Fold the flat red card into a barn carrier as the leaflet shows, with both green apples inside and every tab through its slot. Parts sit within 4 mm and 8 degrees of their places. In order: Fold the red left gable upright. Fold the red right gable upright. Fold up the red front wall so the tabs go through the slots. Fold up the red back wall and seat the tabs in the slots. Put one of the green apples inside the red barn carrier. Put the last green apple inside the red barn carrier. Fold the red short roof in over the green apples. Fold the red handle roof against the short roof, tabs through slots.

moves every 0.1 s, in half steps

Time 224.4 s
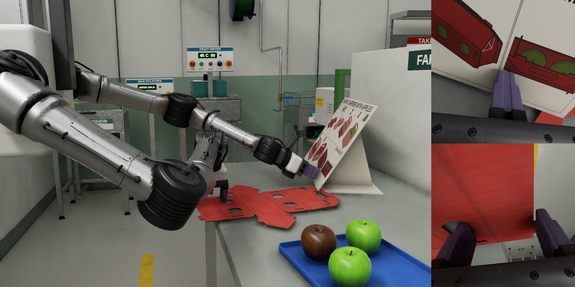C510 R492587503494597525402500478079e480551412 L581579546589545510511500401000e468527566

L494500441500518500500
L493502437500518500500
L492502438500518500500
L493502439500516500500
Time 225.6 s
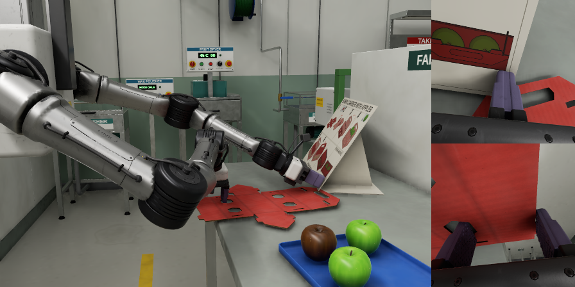C510 R493587503495597524403500478079e480551412 L579580525589545491490500400000e470527561

R499506506 L501500504
hold
L501498504
hold
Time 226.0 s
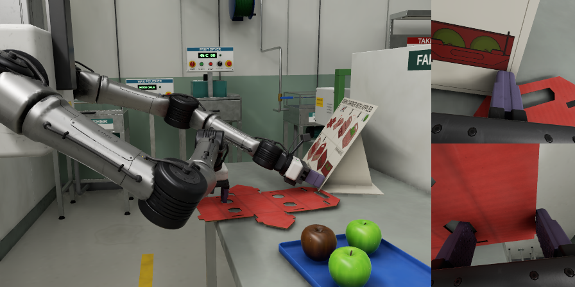C510 R493587503495597524403500478079e480551412 L579580525589545491490500400000e470527561

hold
hold
hold
hold
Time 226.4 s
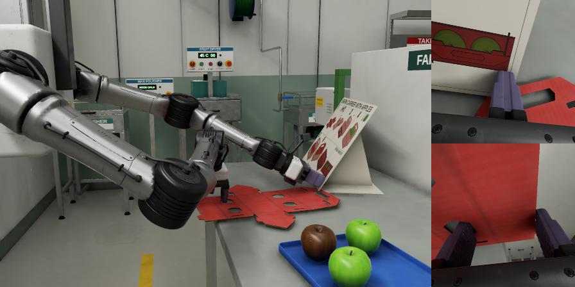C510 R493587503495597524403500478079e480551412 L579580525589545491490500400000e470527561

hold
hold
hold
hold
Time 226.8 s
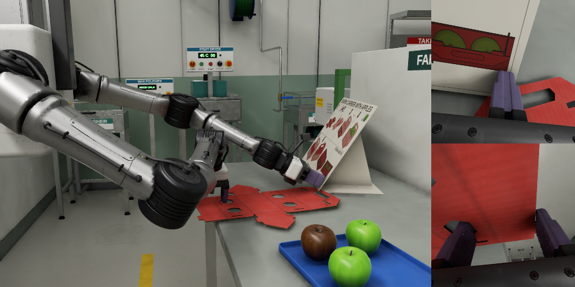C510 R493587503495597524403500478079e480551412 L579580525589545491490500400000e470527561

hold
hold
hold
hold
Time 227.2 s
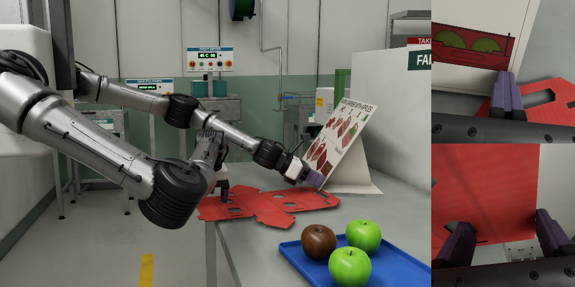C510 R493587503495597524403500478079e480551412 L579580525589545491490500400000e470527561

hold
L502500503
L505500503
L505500503
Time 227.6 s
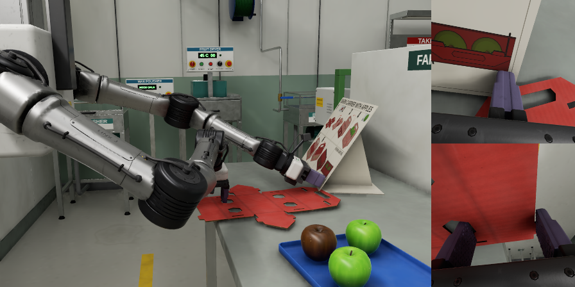C510 R493587503495597524403500478079e480551412 L580580525589545491490500400000e470527561

L505500503
R495506504 L507500505
R492506503 L507500505
R490506500501498504500 L507500505
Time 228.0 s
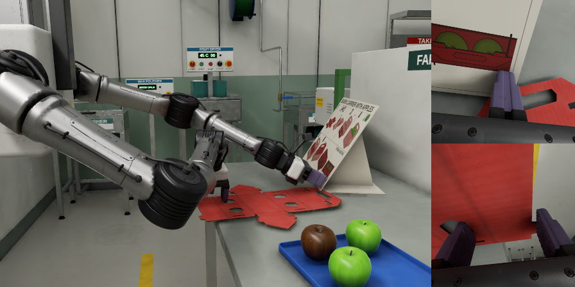C510 R493587503495597525403501478081e480551412 L581580526589545491490500400000e471527560

R487504500 L507500505
R483504498499498506500 L509502505
R480504498 L512502506
R479504496499500508500 L513500507
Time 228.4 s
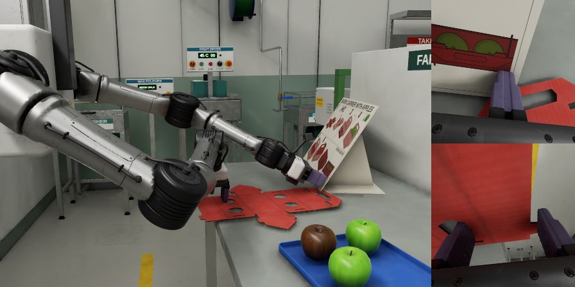C510 R493587503495597525403500477083e480551412 L581580526588546491490499401000e471526559

R476504496499500508507 L516498508
R473506495
R472506494496500508500
R472504494
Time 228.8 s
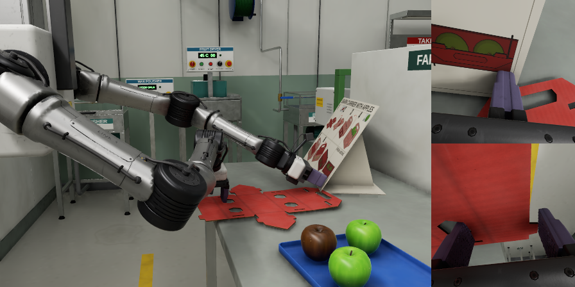C510 R492587503494597526403500477085e480551411 L581580525588547490489499401000e471526559

hold
hold
hold
hold
hold
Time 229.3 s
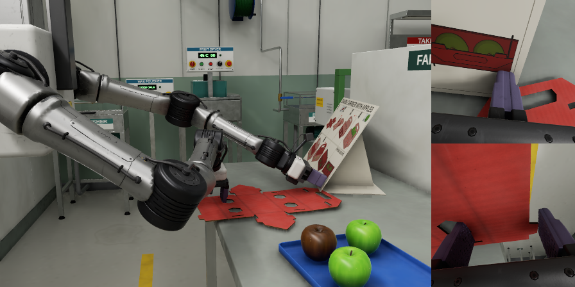C510 R492587503494597525403500477085e480551411 L581580525587548490489499401000e471526559

hold
hold
hold
hold
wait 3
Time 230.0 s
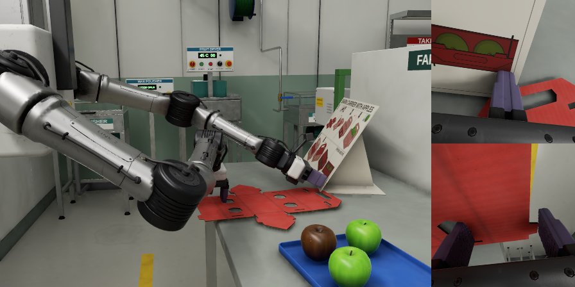C510 R492587503494597526403500477085e480551411 L581580525587548490489499401000e471526559

hold
hold
hold
R473506495
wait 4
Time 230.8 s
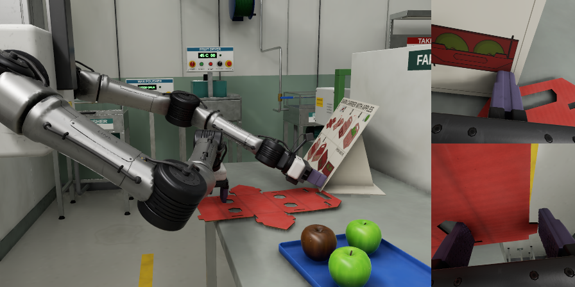C510 R492587503494597525403500477085e480551411 L581580525587548490489499401000e471525559

R472504494
hold
hold
hold
hold
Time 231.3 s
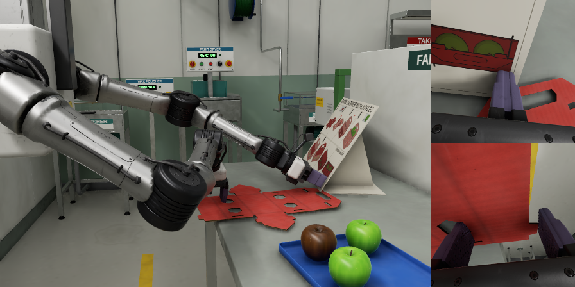C510 R492587503494597525403500477085e480551411 L581580525587548489489499401000e471525559

hold
R472506497
hold
hold
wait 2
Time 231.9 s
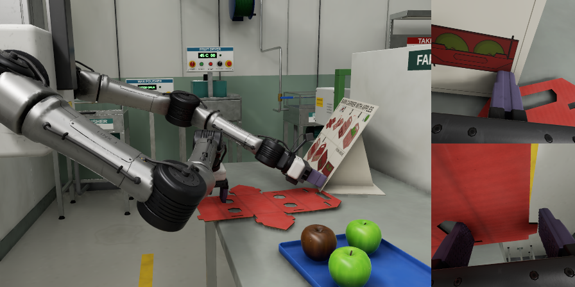C510 R491587503494597525403500477085e480551411 L580580525587548489489498401000e471525559

hold
hold
hold
hold
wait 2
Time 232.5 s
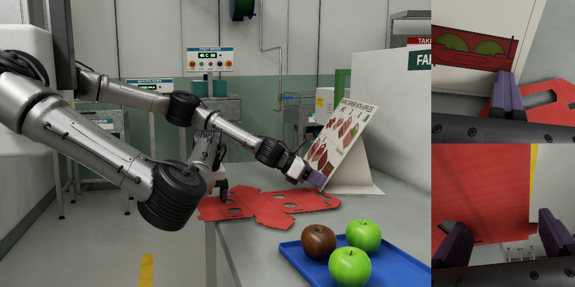C510 R491587503494597525403500477085e480551411 L580580525587548489489499401000e471525559

hold
hold
hold
hold
hold
